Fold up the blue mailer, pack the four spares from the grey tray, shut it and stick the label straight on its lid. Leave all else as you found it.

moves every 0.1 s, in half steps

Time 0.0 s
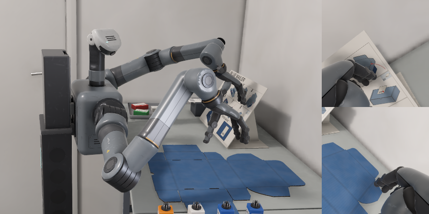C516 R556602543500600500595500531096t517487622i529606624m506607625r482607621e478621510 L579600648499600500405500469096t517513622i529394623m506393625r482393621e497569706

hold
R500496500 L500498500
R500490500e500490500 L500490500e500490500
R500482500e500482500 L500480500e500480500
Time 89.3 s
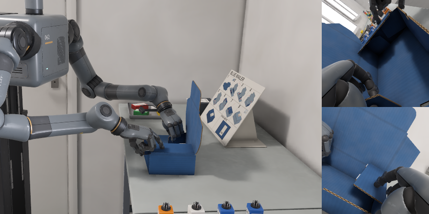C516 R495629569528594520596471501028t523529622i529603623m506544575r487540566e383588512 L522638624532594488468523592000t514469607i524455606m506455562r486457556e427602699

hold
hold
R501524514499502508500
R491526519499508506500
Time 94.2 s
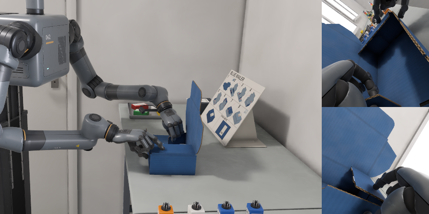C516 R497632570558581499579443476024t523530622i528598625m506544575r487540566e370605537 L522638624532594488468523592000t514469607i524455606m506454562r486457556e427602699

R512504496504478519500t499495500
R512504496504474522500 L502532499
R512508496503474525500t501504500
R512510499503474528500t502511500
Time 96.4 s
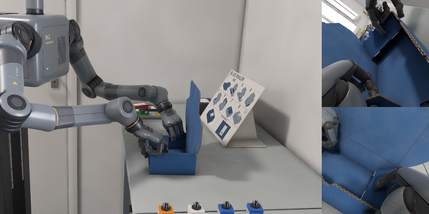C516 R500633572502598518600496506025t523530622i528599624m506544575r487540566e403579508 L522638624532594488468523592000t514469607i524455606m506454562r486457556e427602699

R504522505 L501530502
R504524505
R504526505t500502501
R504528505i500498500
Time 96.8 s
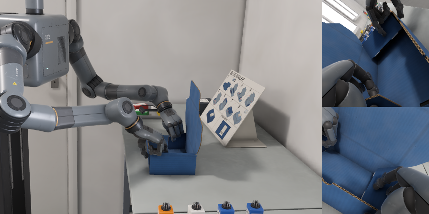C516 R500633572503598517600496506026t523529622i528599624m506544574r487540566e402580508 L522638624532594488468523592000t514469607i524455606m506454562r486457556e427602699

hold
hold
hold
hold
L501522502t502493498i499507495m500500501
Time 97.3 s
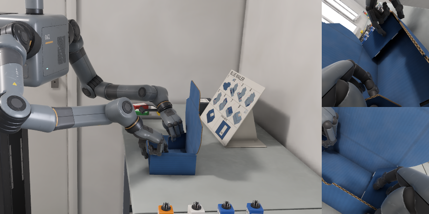C516 R500633572504598517600495506025t523529623i528599624m506544574r487540566e402580508 L522638624532594488468523592000t514469607i524455606m506454562r486457556e427602699

L501514502t501500500i500501500
L502512499t500501500i500499500
Rt500501498 Lt500502500i500498501
Rt500502497 Lt500503500i500498501
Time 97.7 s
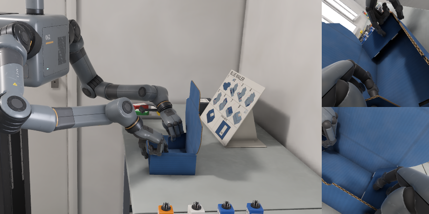C516 R500633572504598517600495506025t523529623i528598624m506543574r487540566e402580508 L521638624531594488469523592001t514471607i524454606m506454562r486457556e427602700

Rt500502496 L503508500t501503500i500497501
Rt500504497 L502486503t502508500i501487502m500502504r500502504
Rt501505498 L500460507500498503500t502511501i502480502m500502509r500503506
R500526503t501506501 L495440514498492504500t503513503i502477501m500499508r500502507
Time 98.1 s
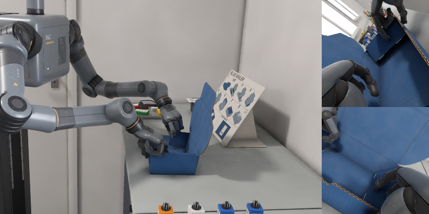C516 R501633572504599517600495506025t523529620i528597624m506543573r487540565e402580508 L521632626530595488467523592018t516481608i525437609m506456568r487459561e427602701

L489438518496484505500t502517511i502479503m500500506r500501506
L487458520493470508500t501515514i502481510m500500505r500500504
L486482518491460512500t500516511i501484515r500500503
L486498518491458514500t500516504i501483511
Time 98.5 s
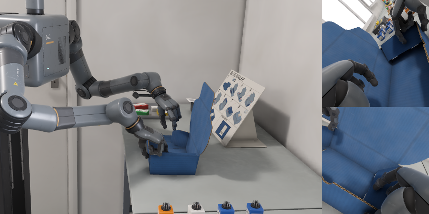C516 R500633572503599517600496506024t523530622i528597624m506544574r487540566e403580508 L517624630527596489448524582048t517499622i527414620m506456574r487460566e420604700

L486502518492458513500t500510501i501490505
L484504519492456513500t500504500i500495501e451524457
L486504518491456512500t500498500e452520451
L486504518491458512500t500496501
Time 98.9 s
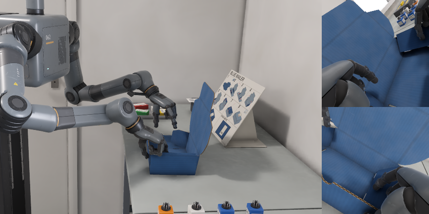C516 R500633572503599517600496506024t523530622i528597624m506544574r487540566e403580508 L512623634521597490420523555062t517507623i528403625m506456575r487460567e409609692

L487504520491458514500t500496500e468508474
L487504520491456514500e476504488
L487504520492456513500e481502494
L484504519492458513500e484502495
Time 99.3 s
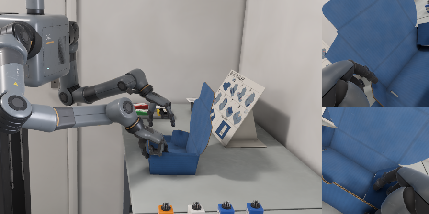C516 R500633572503599517600496506024t523530622i528597624m506544574r487540566e403580508 L508624638515598489406517528058t517504623i528403625m506456575r487460567e403610688

L486504518492458513500e487502500
L486504518491458514500e494498509
L487504520490458513500e500498513
L485506521491456512500e494502495
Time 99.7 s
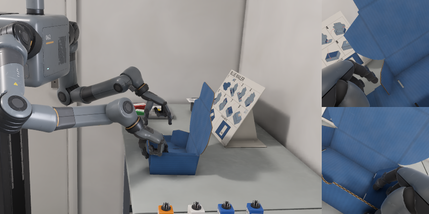C516 R500633572503599517600496506024t523530622i528597624m506544574r487540566e403580508 L503624643509599485401508491058t517504623i528403625m506456575r487460567e401610689

L486514518492458513500e494502492
L491534514494468512500e494498505
L496554511496478508500e485498506
L499556506498488504500e484500502
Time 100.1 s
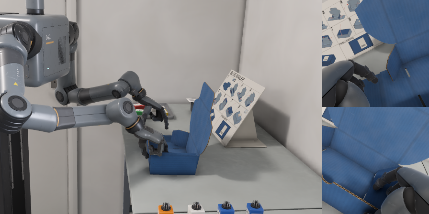C516 R500633572503599517600496506024t523530622i528597624m506544574r487540566e403580508 L500630646506598483405500470058t517504623i528403625m506456575r487460567e399610689

L503544500
L504526499
hold
hold
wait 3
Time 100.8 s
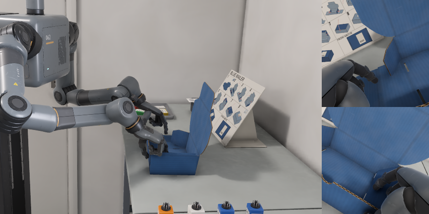C516 R500633572503599517600496506024t523531622i528597624m506544574r487540566e403580508 L500636646506598483405500469058t517504623i528403625m506456575r487460567e397610689

L504500499
hold
hold
hold
L537496500501502502500
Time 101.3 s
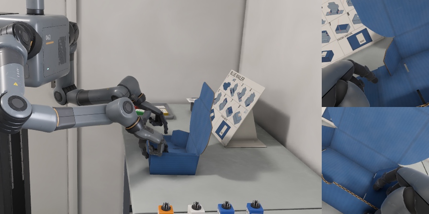C516 R500633572503599517600496506024t523531622i528597624m506544574r487540566e403580508 L500635646506598483405500469058t517504623i528403625m506456575r487460567e397610689

L566490496502506503500
L568492475504514502500
R500528503 L555496450503518500500
L535498429503516500500e557494486
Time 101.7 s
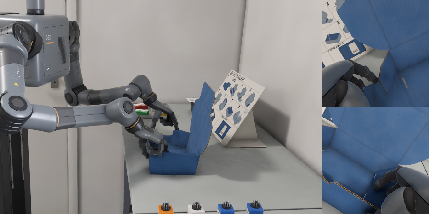C516 R500633572503599517600496506023t523531622i528597624m506544573r487540566e403580508 L512633641503599484403500478059t516505623i528403625m506456575r487460567e411610686

L521500420503510500500e555490494
L514504418500504500500t502500501e546492481
L511504417e543494474
L509502424t503500501e544490482
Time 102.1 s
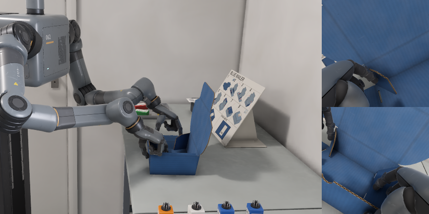C516 R500633572503599517600496506023t523531622i528597624m506544573r487540566e403580508 L515633623502599485402500482058t516504624i528404625m506456575r487460567e422608682

L508502440i500499500e541488492
L506504468t502501500e525492497
L506504491t501501499
Lt500502499i500501500
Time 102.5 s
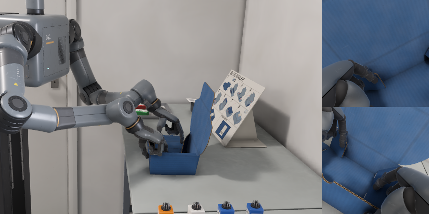C516 R500633572503599517600496506023t523531622i528597624m506544573r487540566e403580508 L515633615502599485402500482058t518504624i528403625m506456575r487460567e428606681

Lt499497501i499505501m500500499r500500499
L505504506t499490501i499512501m500500497r500500497
L501504539t500478501i498523500
L499500576t501467499i498532497m500500497r500500497
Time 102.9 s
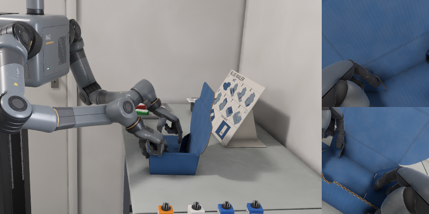C516 R500633572503599517600496506023t523531622i528597624m506544573r487540566e403580508 L515633618503599485402500482039t517492626i527417626m506456572r487460564e426607683

L496480595t502468495i498530493m500500497r500500497
L493456595500504500500t502477493i499520492m500500497r500500497
L497442580503518498500t501488495i500507494m500500497r500500497
L501440566506536498500t498534501i503467501m500500506r500500505
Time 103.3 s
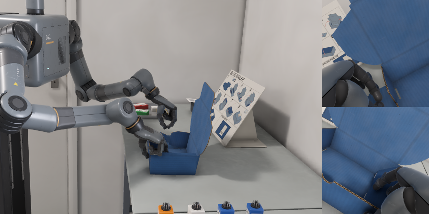C516 R500633572503599517600496506023t523531622i528597624m506544574r487540566e403580508 L513626636503599485401501485000t519461620i524447619m506456569r487460561e420605696

L506464545506538498500t498532498i503470497
L507492520502520499500t498525495m500500505e501486534
L507504502500506500500t500506493
L506504498t500496498i500503499
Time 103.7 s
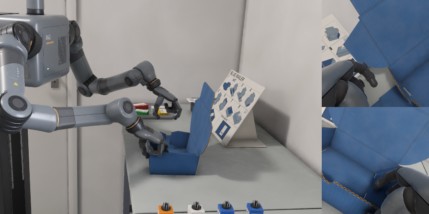C516 R500633572503599517600496506023t523531622i528597624m506544574r487540566e403580508 L513619644502599487400503506038t517491617i527418615m506456575r487460566e421602705

Lt501485499i499514497m500500497r500500498
Lt500500497i500499500m500501500r500500501
L507504510502514499500m500500501r500500501
L509504523504532495500
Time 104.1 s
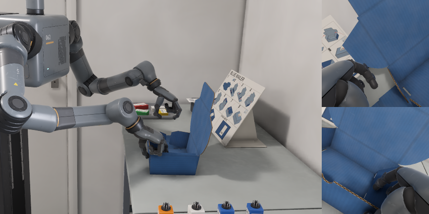C516 R500633572503599517600496506023t523531622i528597624m506544573r487540566e403580508 L513619645502599488401503510032t517487614i527420615m506457574r487460567e421601706

L511506534505546494500
L514508542505556494500
L516510545507562492500
L514514547507564492500
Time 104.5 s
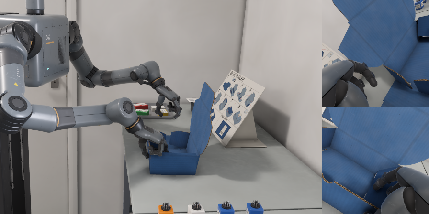C516 R500633572503599517600496506023t523531622i528597624m506544573r487540566e403580508 L515621654504600491413508549037t517490613i527417615m506456575r487460567e420593719

L514534547506560495500
L513560545506554495500
L509584536502536496500
L507596522500516497500
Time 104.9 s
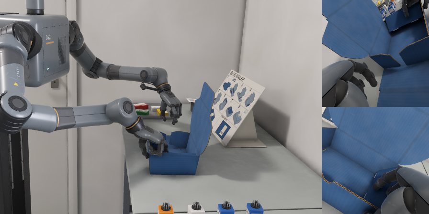C516 R500633572503599517600496506023t523531622i528597624m506544573r487540566e403580508 L517630663505600494437508577037t517490613i527417615m506456575r487460567e422585727

L504588509
L503566500
L503540498
hold
